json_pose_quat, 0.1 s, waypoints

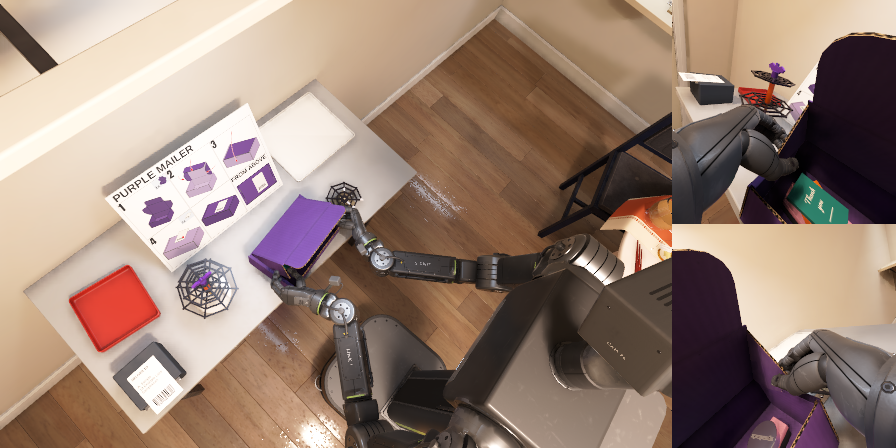R 545 -131 112, 88 34 -33, 41 -90 16, 0, tips 13 33 105, 17 45 106, 3 43 105, -10 40 101, -23 40 92. L 527 85 117, 78 -40 -49, -49 -87 -8, 21, tips 12 -24 104, 16 -58 104, 3 -56 105, -10 -52 102, -24 -56 92. Base. Camera 383 293 1194, 11 -35 -93, -76 -64 15
{"right": {"position": [0.545, -0.131, 0.112], "rotation": [0.058, -0.785, -0.220, -0.576], "gripper": 0.000, "thumb": [0.013, 0.033, 0.105], "index": [0.017, 0.045, 0.106], "middle": [0.003, 0.043, 0.105], "ring": [-0.010, 0.040, 0.101], "little": [-0.023, 0.040, 0.092]}, "left": {"position": [0.527, 0.085, 0.117], "rotation": [0.094, 0.829, -0.241, 0.495], "gripper": 0.021, "thumb": [0.012, -0.024, 0.104], "index": [0.016, -0.058, 0.104], "middle": [0.003, -0.056, 0.105], "ring": [-0.010, -0.052, 0.102], "little": [-0.024, -0.056, 0.092]}, "base": [0.000, 0.000, 0.000]}

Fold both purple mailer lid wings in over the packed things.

{"right": {"position": [0.546, -0.132, 0.112], "rotation": [0.058, -0.784, -0.222, -0.577], "thumb": [0.011, 0.048, 0.098], "index": [0.016, 0.031, 0.100], "middle": [0.003, 0.042, 0.105], "ring": [-0.010, 0.039, 0.100], "little": [-0.023, 0.039, 0.091]}, "left": {"position": [0.505, 0.081, 0.128], "rotation": [0.094, 0.833, -0.237, 0.491], "thumb": [0.012, -0.023, 0.104], "index": [0.018, -0.057, 0.105], "middle": [0.004, -0.056, 0.106], "ring": [-0.010, -0.056, 0.102], "little": [-0.023, -0.057, 0.092]}}
